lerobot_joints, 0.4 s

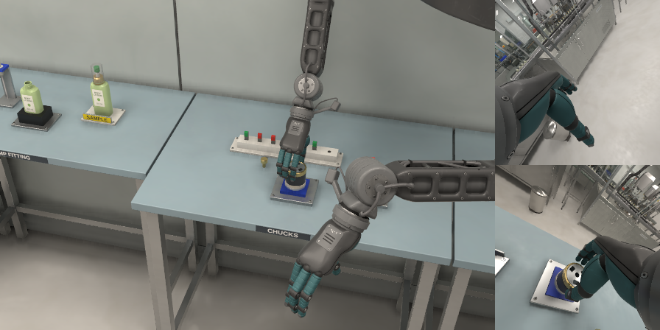R joints -39 52 -27 94 -61 -7 95, 183 -346 87, 0 0 -100, 92 40 0, 67, tips 15 6 124, 21 88 126, 4 88 126, -12 87 121. L joints 25 12 -37 83 2 -66 38, 599 95 292, 0 0 -100, -100 0 0, 96, tips 15 12 123, 21 -106 124, 4 -106 125, -13 -107 122. Torso joints 747. Base. Camera 1210 593 1171, -53 -59 -61, -74 67 0
{"right_j1.pos": -39.0, "right_j2.pos": 52.1, "right_j3.pos": -26.9, "right_j4.pos": 94.4, "right_j5.pos": -60.8, "right_j6.pos": -6.5, "right_j7.pos": 95.0, "right_grip.pos": 70, "right_thumb_x.pos": 14.8, "right_thumb_y.pos": 5.8, "right_thumb_z.pos": 124.2, "right_index_x.pos": 21.0, "right_index_y.pos": 87.9, "right_index_z.pos": 125.6, "right_middle_x.pos": 3.5, "right_middle_y.pos": 87.9, "right_middle_z.pos": 125.8, "right_ring_x.pos": -12.1, "right_ring_y.pos": 87.2, "right_ring_z.pos": 121.4, "left_j1.pos": 24.7, "left_j2.pos": 12.2, "left_j3.pos": -37.3, "left_j4.pos": 82.8, "left_j5.pos": 2.2, "left_j6.pos": -65.7, "left_j7.pos": 38.0, "left_grip.pos": 100, "left_thumb_x.pos": 15.0, "left_thumb_y.pos": 12.0, "left_thumb_z.pos": 123.1, "left_index_x.pos": 21.1, "left_index_y.pos": -105.6, "left_index_z.pos": 124.2, "left_middle_x.pos": 4.0, "left_middle_y.pos": -106.2, "left_middle_z.pos": 125.3, "left_ring_x.pos": -12.6, "left_ring_y.pos": -106.9, "left_ring_z.pos": 121.5, "t1.pos": 746.6, "forward.pos": 0.0, "left.pos": 0.0, "turn_left.pos": 0.0}

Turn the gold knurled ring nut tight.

{"right_j1.pos": -29.3, "right_j2.pos": 52.4, "right_j3.pos": -24.8, "right_j4.pos": 86.1, "right_j5.pos": -75.7, "right_j6.pos": 34.1, "right_j7.pos": 71.6, "right_grip.pos": 70, "right_thumb_x.pos": 14.7, "right_thumb_y.pos": 5.9, "right_thumb_z.pos": 124.3, "right_index_x.pos": 21.0, "right_index_y.pos": 88.6, "right_index_z.pos": 125.5, "right_middle_x.pos": 3.5, "right_middle_y.pos": 88.0, "right_middle_z.pos": 125.8, "right_ring_x.pos": -12.1, "right_ring_y.pos": 87.0, "right_ring_z.pos": 121.4, "left_j1.pos": 24.6, "left_j2.pos": 12.2, "left_j3.pos": -37.3, "left_j4.pos": 82.7, "left_j5.pos": 2.2, "left_j6.pos": -65.6, "left_j7.pos": 38.0, "left_grip.pos": 100, "left_thumb_x.pos": 15.0, "left_thumb_y.pos": 12.0, "left_thumb_z.pos": 123.1, "left_index_x.pos": 21.1, "left_index_y.pos": -105.6, "left_index_z.pos": 124.2, "left_middle_x.pos": 4.0, "left_middle_y.pos": -106.2, "left_middle_z.pos": 125.3, "left_ring_x.pos": -12.6, "left_ring_y.pos": -106.9, "left_ring_z.pos": 121.5, "t1.pos": 747.6, "forward.pos": 0.0, "left.pos": 0.0, "turn_left.pos": 0.0}
